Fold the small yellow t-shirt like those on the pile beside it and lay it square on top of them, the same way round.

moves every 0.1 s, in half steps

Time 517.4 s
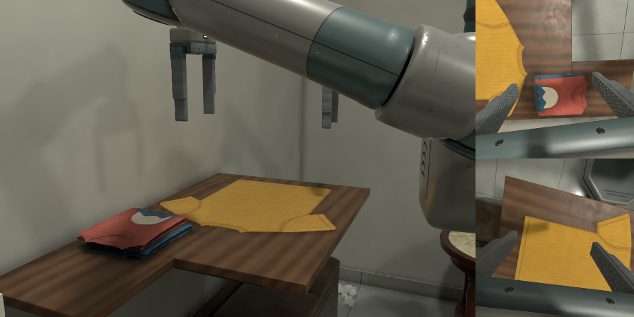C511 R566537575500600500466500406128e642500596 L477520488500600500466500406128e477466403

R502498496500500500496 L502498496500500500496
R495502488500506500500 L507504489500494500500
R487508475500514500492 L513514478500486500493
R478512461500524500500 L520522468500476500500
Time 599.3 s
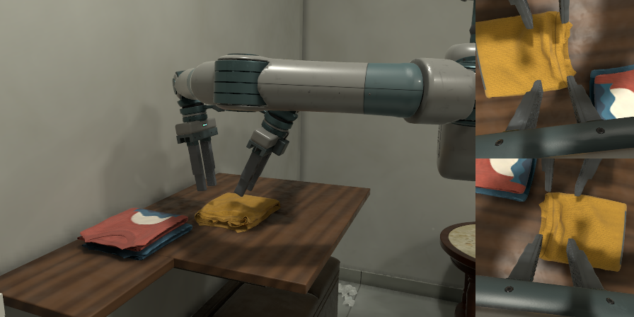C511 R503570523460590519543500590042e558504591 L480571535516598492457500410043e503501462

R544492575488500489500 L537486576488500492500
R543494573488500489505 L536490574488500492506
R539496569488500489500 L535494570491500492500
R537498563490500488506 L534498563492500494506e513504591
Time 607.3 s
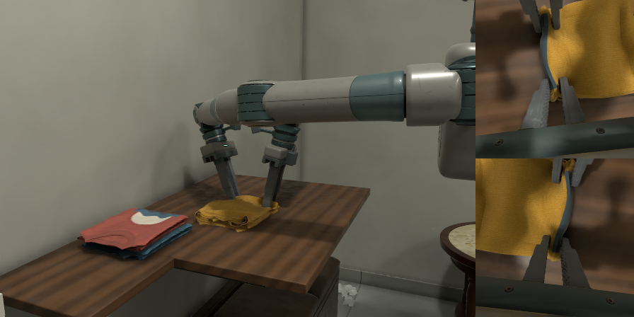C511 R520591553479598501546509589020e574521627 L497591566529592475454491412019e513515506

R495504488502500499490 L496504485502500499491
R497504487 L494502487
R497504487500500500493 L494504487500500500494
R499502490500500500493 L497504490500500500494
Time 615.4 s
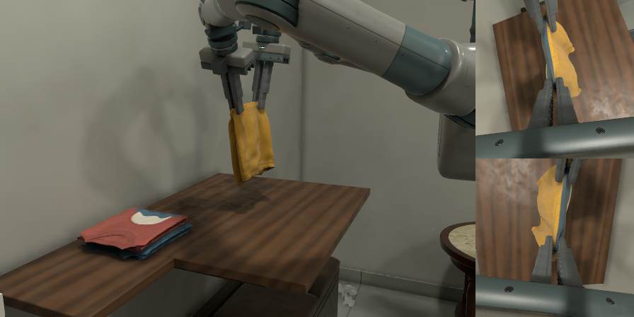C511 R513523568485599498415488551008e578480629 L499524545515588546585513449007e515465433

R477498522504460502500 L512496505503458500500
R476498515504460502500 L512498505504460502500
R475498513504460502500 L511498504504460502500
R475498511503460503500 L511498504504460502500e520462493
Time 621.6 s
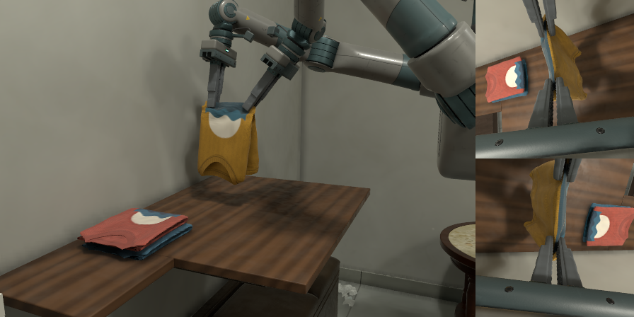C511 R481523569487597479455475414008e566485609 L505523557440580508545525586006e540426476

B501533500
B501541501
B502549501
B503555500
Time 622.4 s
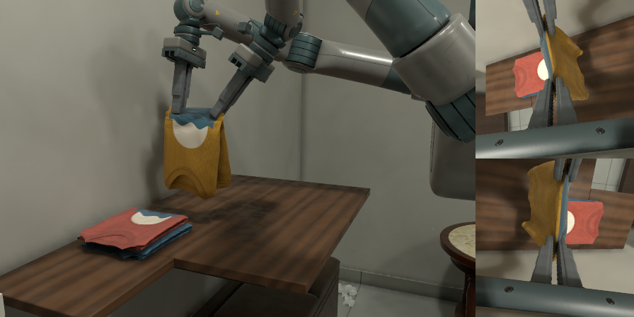C511 R460523530487597479455476414008e545485571 L484524518441580508545525586006e519426438

B503571501
B503571500
B503569500
B503566500
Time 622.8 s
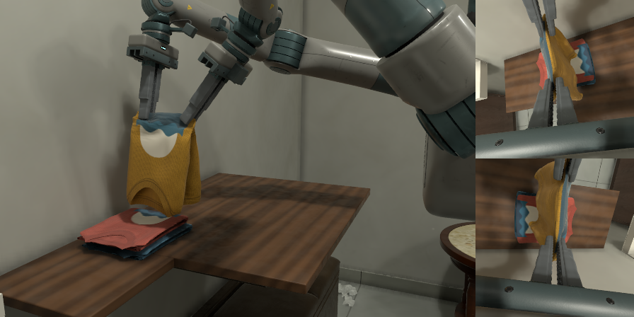C511 R445523502487597480455476414008e530485544 L469524490441580509545524586006e505426411

B502562501
B502557501
B502551501
B502544500
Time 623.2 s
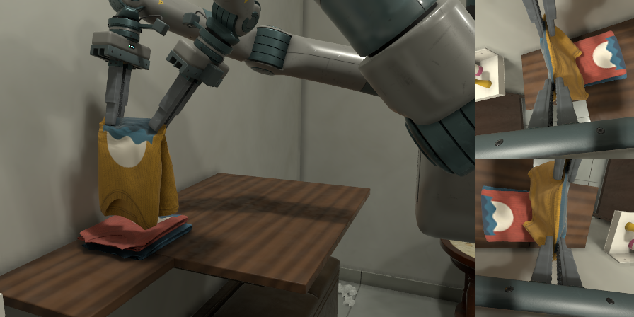C511 R434523480487597480455476414008e518485523 L457523468441580509545524586006e493426390

B501536500
B501527500
L505498503500498500500 B501517500
B501508500
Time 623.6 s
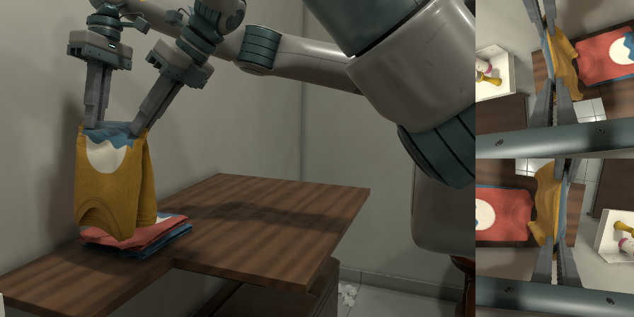C511 R428523469487597480455476414008e513485512 L451524457441580509545524586006e488426379

hold
hold
hold
hold
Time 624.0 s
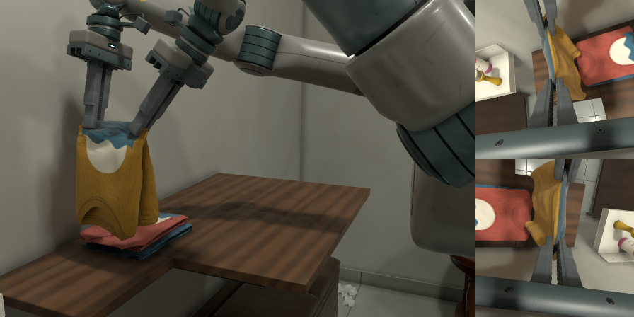C511 R428523470487597479455476414008e512485512 L452524458441580508544524586006e487426379

hold
hold
hold
hold
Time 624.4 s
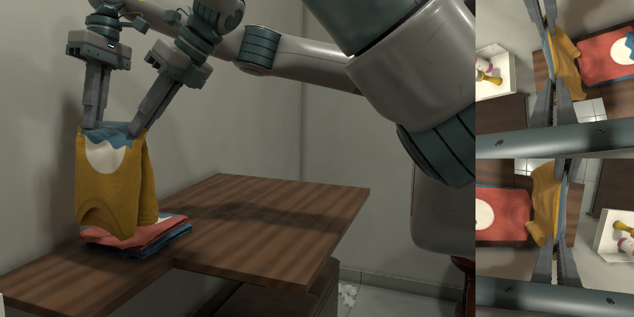C511 R428523469487597480455476414008e512485511 L451524457441580508544524586006e487426378

hold
hold
hold
hold
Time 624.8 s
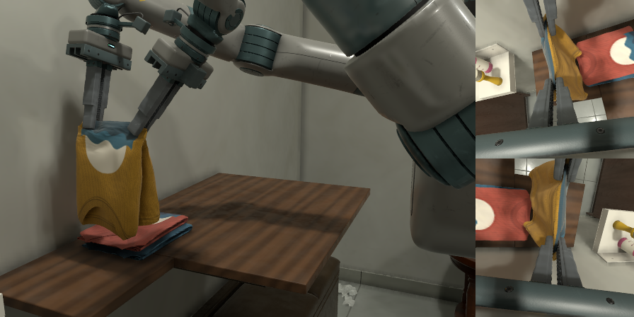C511 R428523469487597480455476414008e512485512 L451524457441580508544524586006e487426379

hold
hold
hold
hold
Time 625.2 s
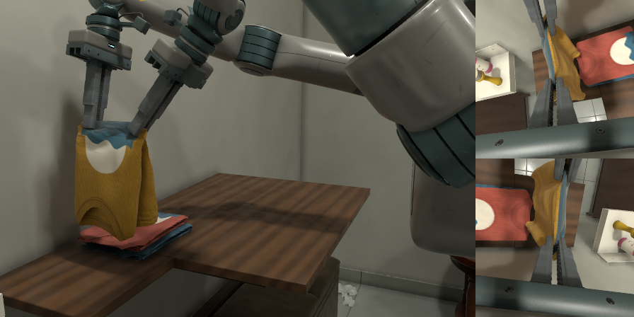C511 R428523470487597480455476414008e512485512 L451524457441580508544524586006e487426379

hold
hold
hold
R489502499 L489500499500498500500
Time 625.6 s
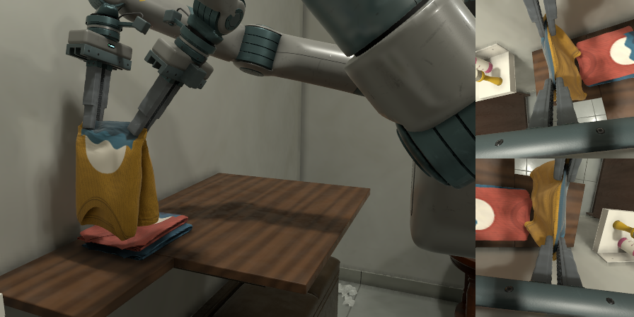C511 R428523470487597480455476414008e512485512 L451524457441580508544524586006e487426379

R475508498498498501500 L474504501498496501500
R465514498498496501500 L464508501
R462518498500494503500 L462512501498496501500
R463520500500494503500 L463514502498496501500e468532508
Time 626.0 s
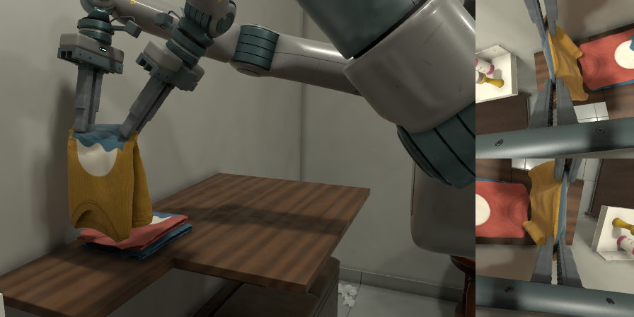C511 R423525469487597478457475413008e510485506 L446525458440580507543525587006e485428379

R466520500498496504500 L467516501498496501500e460542508
R470522502498496504500 L470518504497494503500e459542511
R471526503498496504500 L473520505e469536516
R477528504498494504500 L478524505496494501500
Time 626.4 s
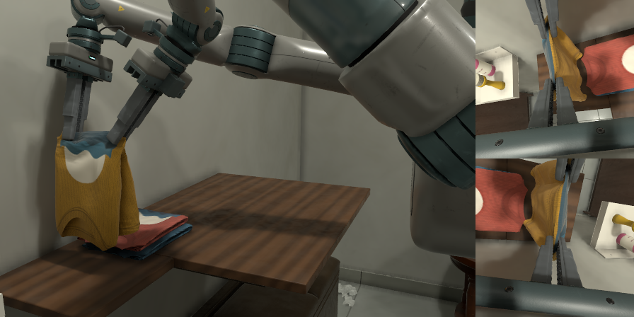C511 R417529469486596477459473413008e507487499 L441528458440580504540526588006e479434381

R481532505 L481526505
R487538506498496504500 L487536506496496501500
R491548508498498504500 L490542506497498503500e472540526
R495552509495500504500 L494550508495500504500e464554525
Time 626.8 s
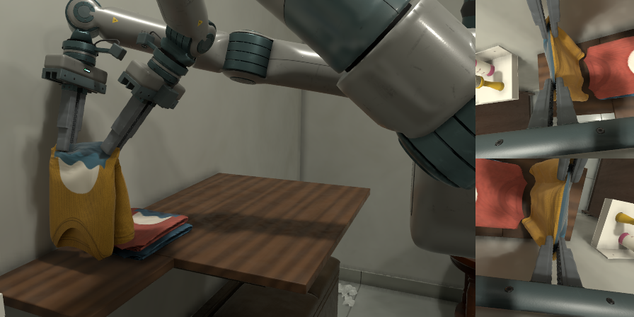C511 R413535470486596476462472412008e506490497 L438534459439580501538528588006e477438385

R497550513495500504500 L496552511495500504500
R504540517 L504540517
R511526522495500504500 L511526525496500501500
R521514535 L519512536496500501500
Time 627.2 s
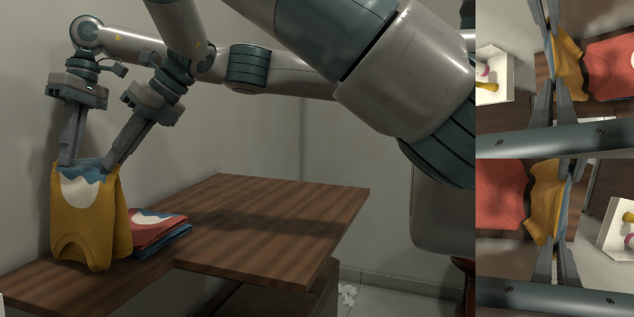C511 R413543473484595473462469413008e507495503 L437541462438579499538531587006e473444389

R526508546494500502500 L524508548494500502500
R526504554 L528506555
R528506555494500502500 L527506558495500504500
R527506551494500502500 L525504555495500504500
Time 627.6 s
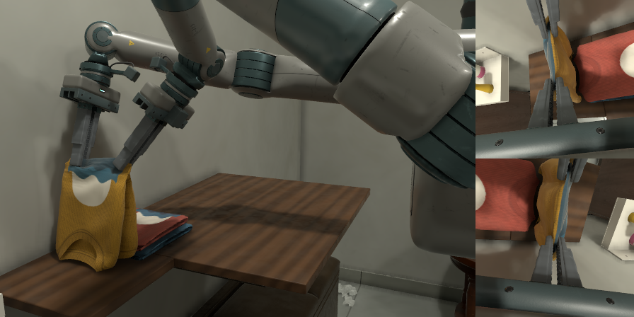C511 R416544481483594471462466414008e511498513 L441543470438578497538534586006e475447399

R524506548494500502500 L525506552495500504500
R523506546494500502500 L524506548494500502500
R522506545494498502500 L523508543494500502500
R521508540494498502500 L520508543494500502500
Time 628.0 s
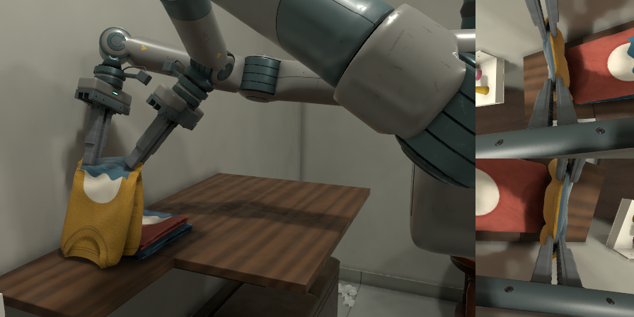C511 R420546489482593468463463415008e515501522 L444544478437577494537537585006e479449409

R521510537494498502500 L521510540495500504500e521520556
R519512536494500502500 L519512539495500504500e521520553
R518512534 L519512536
R517514533497500503500 L517514533497500503500
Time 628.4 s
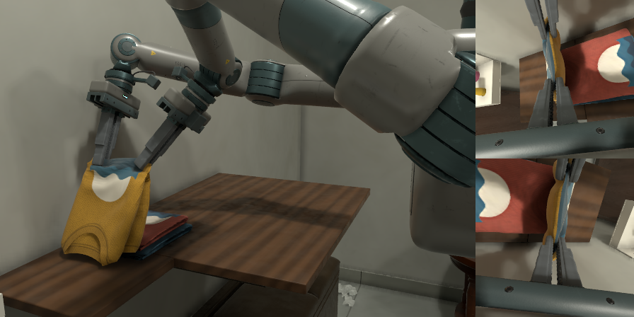C511 R423548495481592465463460416008e519504528 L447546485435576492537540584006e482452417

R514516530497500503500 L516516531496500501500
R515518527497500503500 L514518530e502540537
R513518525497500503500 L516520528496500501500e493550532
R515520527496500501500 L515520527497500503500e493550532
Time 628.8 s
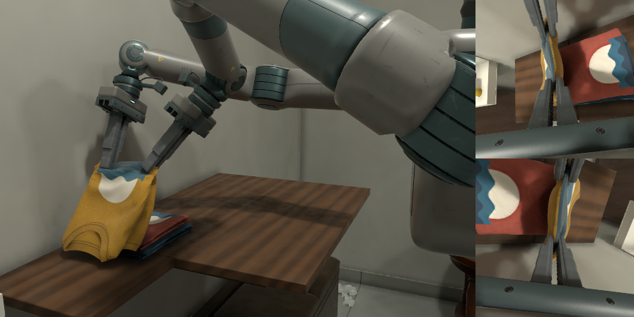C511 R425551500480591463464458417008e522507533 L450549490435575490536542583006e484457423

R514520523496500501500 L513520525497500503500
R510514515 L510514515
hold
hold
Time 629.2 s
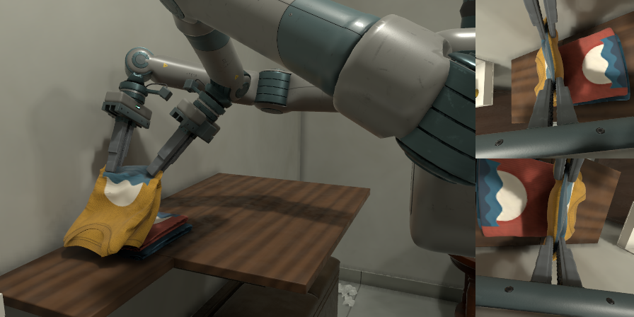C511 R426554504479590461464456418008e524509536 L451552494434575489536544582006e484462427

hold
hold
hold
R500498497 L500498497
R499498496
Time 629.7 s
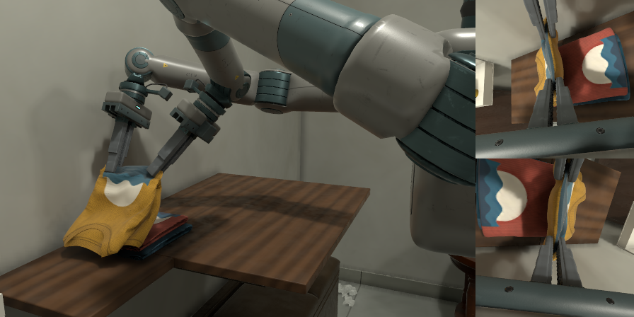C511 R426554504479590461464456418008e524509536 L451552494434575489536544582006e484462427

L499496496
hold
hold
hold
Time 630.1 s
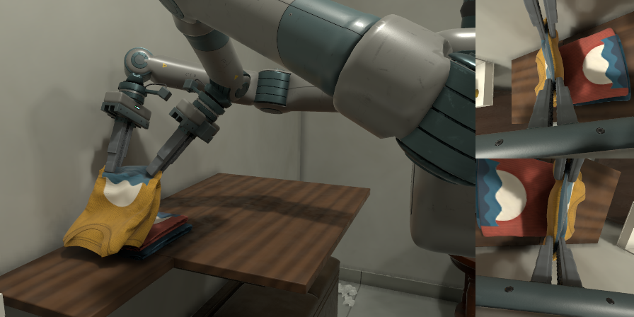C511 R426554504479590461464456418008e524509535 L451552494434575489536544582006e484461427

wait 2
R504502502498500501500 L505504503498500501500e496520508
R506508508 L508510509e494532515
R510514515497500503500 L511516517497500503500e492548522
R512520521495500504500 L512520521494500502500e497550528
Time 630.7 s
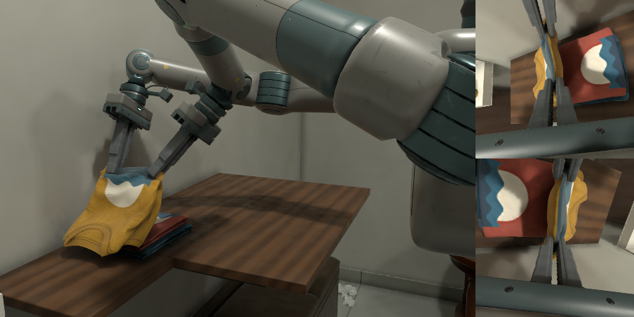C511 R427555505479589461464455418008e525510536 L452554495434574488536545582006e483465428

R513524525494500502500 L513526525494500502500e500560534
R515528527493500504500 L516530528493500504500e502568537
R514532530493500504500 L517536533493500504500e510570544
R517538533493500504500 L515540534493500504500e514574545
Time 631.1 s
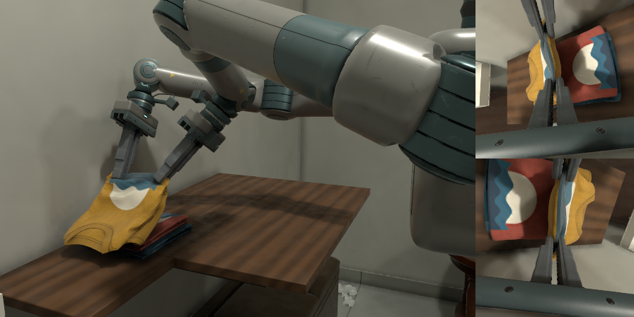C511 R429560509477588457465452420008e528515540 L454559500433573485535548580006e484474434

R515542534491500505500 L515544534491500505500e518580547
R516544531491500505500 L517546533491500505500e523578546
R514544530491500505500 L514546530491500505500e528572547
R513540525491500505500 L513542525492500506500e527572542
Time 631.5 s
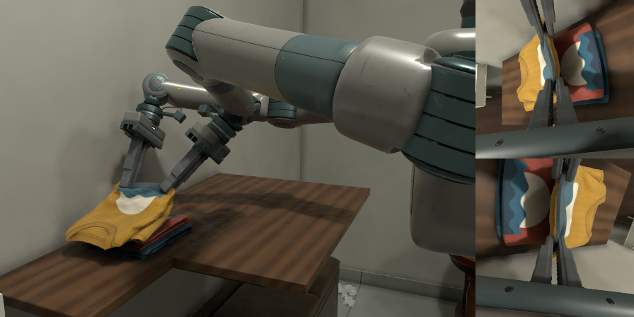C511 R431567515475585453466447422008e532521544 L456566506431570481534553577006e487486441

R512534524491500505500 L512538524494500505500e524570535
R511530519493502504500 L511532519493500504500e524566532
R508526516493502504500 L508526516493500504500e521558522
R507520512 L509522511e517554520
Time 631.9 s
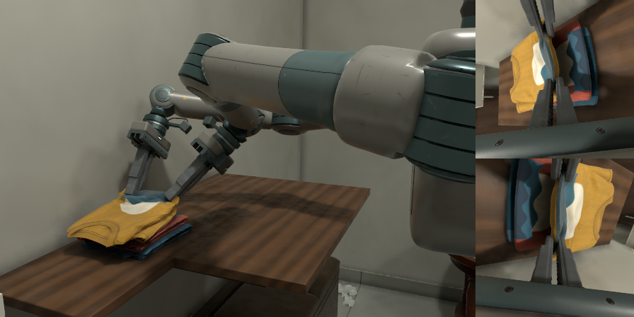C511 R433573519473582449467443425008e535525546 L457572510430568478532558575006e491495446

R506512508496500501500 L508514506e510540512
R504504502
hold
R502498496
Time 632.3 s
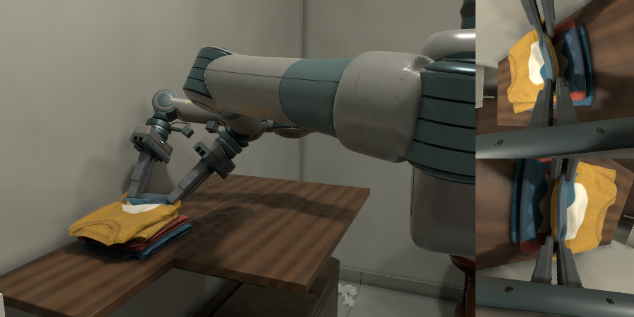C511 R433575520473581447468441426008e536527546 L458574511429567478532559574006e492500447

hold
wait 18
R503498500503500500500 L502498499
R504500502504500499500 L504500502503500500500
R506500508507500499500 L507502505506500498500
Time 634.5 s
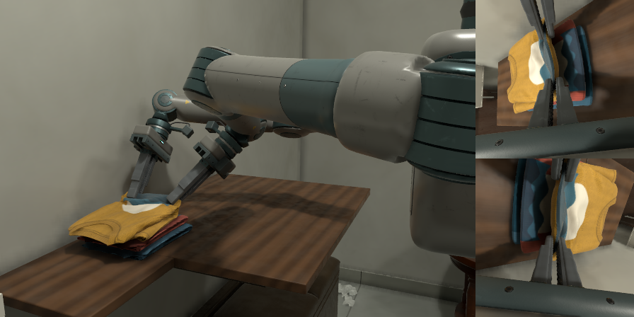C511 R433575521473581448467442425008e536527546 L458574512429567478532558575006e492500447

R509502511510500497500 L508504509510500497500
R509502514512500495500 L509504511512500495500
R509504514512500495500 L509504511512502495500
R509504511510500497500 L508502509509502495500
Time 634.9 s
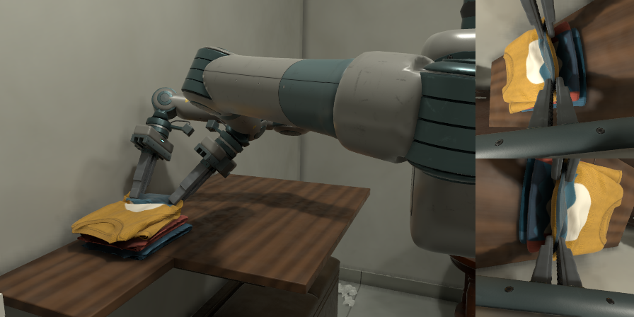C511 R435576523475585453466447422008e536525547 L459575514431570482534553578006e491500447

R506502508507500496500 L508502506507500496500
L505500503
R503498500
hold
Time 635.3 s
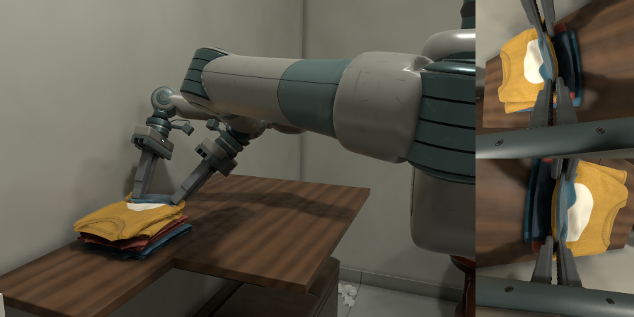C511 R435576524477586455465450421008e536524547 L460576515432571484534550579006e490500446

hold
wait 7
R504498502504498499511 L503498500504498499512
R505498506509496498522 L505498503509498495523
R509498511512496495500 L506500508512496495500
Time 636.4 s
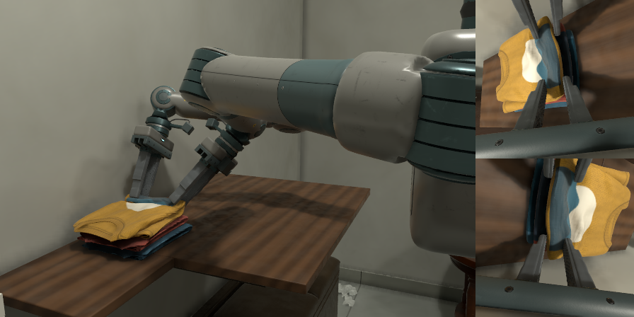C511 R436576525478588457466452419030e536524546 L461576516433573485534548581029e490500446

R510496512513496494500 L505500509513496494500
R510496515515498493500 L509498514515498493500
R511496519516498494500 L510496518515500493500
R514496523516500494500 L512494521518500493500
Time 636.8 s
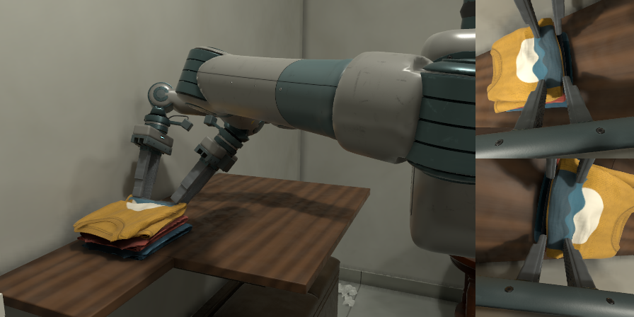C511 R437576528482592464466460415030e535521546 L462576518436576490535540585029e489500445

R516496526516502494500 L513494525518502493500
R517496527518502493500 L515492524518502493500
R515494527519502492500 L515488524518502493500
R514486523519502492500 L514484520518502493500
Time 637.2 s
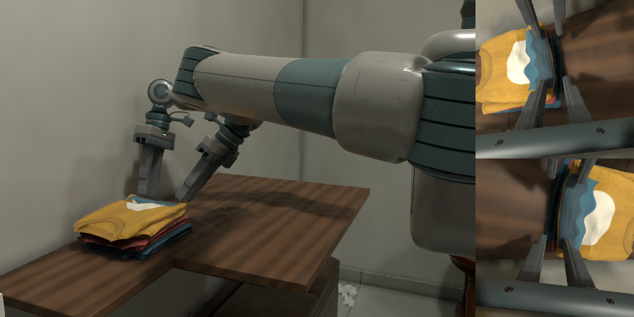C511 R439576533485595474463470412030e535518547 L464575523439579498537530588029e487499443

R513478518518502493500 L513476515518502493500
R512464514516502494500 L513464510516502494500
R512450511515502496500 L512452505513502494500
R511438507513502494500 L514444504513502494500
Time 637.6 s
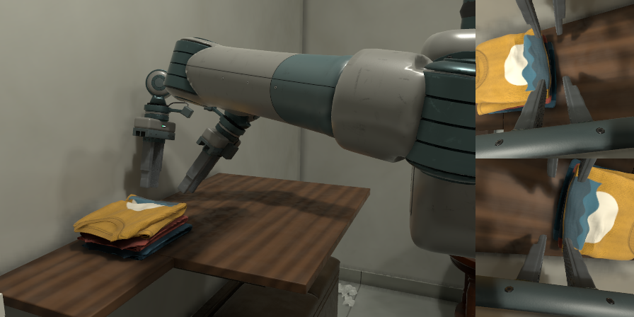C511 R441570536488598482461479410030e534514547 L466570525442581506539521590029e484496441

R508436504512502495506 L513442500510502494507
R507436499509502495500 L510442497510502494500
R505440496507502496507 L509444492509502495505
R504442492507502496500 L511446488507502496500
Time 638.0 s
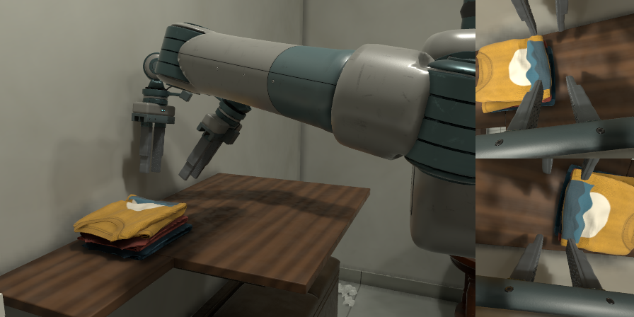C511 R442560536490599487460485410040e533507546 L467561525444582512541515590041e482490437

R502444490507502496505 L510446484505502496505
R501446486507502496500 L510448481505502496500
R502448483506502498504 L508448478505502496504
R500450482506502498500 L506450476506502495500
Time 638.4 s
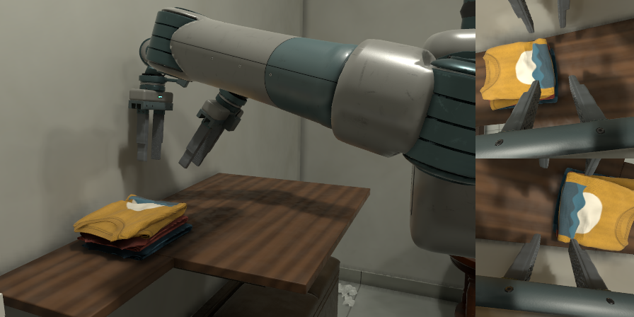C511 R442552535492599491459489410049e531501544 L469552522446583515542512590050e479485433

R499452480506502498504 L507452474506502495504
R498454478506502498500 L505454472
R498456476506502498500 L504456471505500496500
R497460474506502498500 L503458469505500496500
